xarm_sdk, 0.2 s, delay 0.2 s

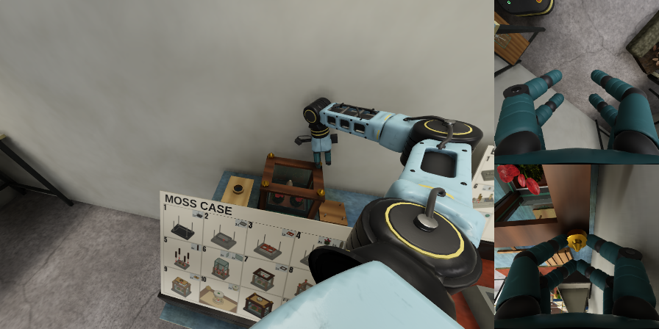R 335 -610 206, -28 -20 -94, 56 -83 1, 19, tips 19 -17 131, 19 18 131, -19 5 127, -19 -5 127. L 444 392 297, 1 0 -100, 10 100 0, 36, tips 19 26 131, 19 -26 131, -19 -26 131, -19 26 131. Base. Head -39 44. Camera 117 -52 699, 56 -45 -70, -62 -78 0
right.set_servo_cartesian([334.6, -610.1, 206.2, 179.6, 20.4, 34.2])
right.set_gripper_position(142)
right.move_thumb(19.0, -16.6, 130.6)
right.move_index(18.6, 18.2, 131.1)
right.move_middle(-18.6, 5.1, 126.7)
right.move_ring(-18.6, -5.2, 126.8)
left.set_servo_cartesian([443.9, 392.4, 297.2, -180.0, 0.3, 174.4])
left.set_gripper_position(271)
left.move_thumb(18.8, 25.6, 131.2)
left.move_index(18.6, -26.2, 131.0)
left.move_middle(-18.6, -26.1, 131.3)
left.move_ring(-18.6, 25.7, 131.0)
base.move(0.0, 0.0, 0.0)
head.move(-38.7, 44.1)

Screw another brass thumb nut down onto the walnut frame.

right.set_servo_cartesian([343.2, -616.6, 207.7, 177.9, 21.9, 73.3])
right.set_gripper_position(228)
right.move_thumb(18.7, -23.0, 131.1)
right.move_index(18.6, 24.7, 131.2)
right.move_middle(-18.6, 15.3, 128.4)
right.move_ring(-18.6, -15.5, 128.4)
left.set_servo_cartesian([443.9, 392.7, 297.1, -180.0, 0.3, 174.4])
left.move_thumb(18.8, 25.6, 131.1)
left.move_index(18.6, -25.8, 130.9)
left.move_middle(-18.6, -25.9, 131.2)
left.move_ring(-18.6, 25.3, 130.9)
base.move(-0.1, -0.1, 0.0)
